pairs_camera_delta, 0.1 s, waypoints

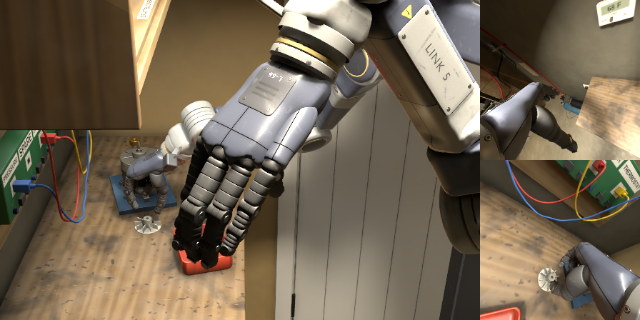R -198 96 1407, -5 87 49, -96 -17 21, 21, tips 15 21 124, 15 72 126, 6 43 74, -10 40 66, -22 39 60. L -5 46 592, -7 84 53, 66 -36 66, 96, tips 15 12 123, 21 -106 124, 4 -106 125, -13 -107 122, -28 -104 102. Base. Camera 1678, 0 -88 -48

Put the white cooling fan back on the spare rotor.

R: position x=+0 y=+16 z=+10 grip=-1 thumb thumb_x=+0 thumb_y=+0 thumb_z=+0 index index_x=+0 index_y=+0 index_z=+0 middle middle_x=+0 middle_y=+0 middle_z=-1 ring ring_x=+0 ring_y=+0 ring_z=+0 little little_x=+0 little_y=+0 little_z=+0 | L: position x=+0 y=+0 z=+0 rotation rx=-0.3 ry=+0.2 rz=-0.1 | base forward=+0 left=+0 turn_left=-0.1
